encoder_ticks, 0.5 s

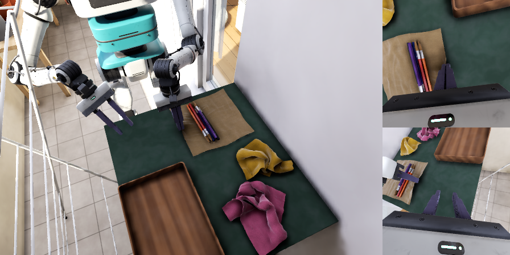R joints 21 40 -31 123 43 -73 41, 485 -134 83, 50 39 -77, 20 -92 -34, 40. L joints 40 1 -38 85 16 -108 37, 529 67 32, 21 5 -98, -1 -100 -5, 2. Torso joints 376. Base. Camera 1050 -75 784, -54 19 -82, 38 92 -3
2287,2508,1694,3444,2540,1218,2517,40,2503,2061,1619,3010,2230,824,2471,2,376,0,0,2048

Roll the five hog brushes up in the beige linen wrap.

2287,2508,1694,3444,2540,1218,2517,40,2509,2016,1605,2979,2213,845,2495,3,376,0,0,2048
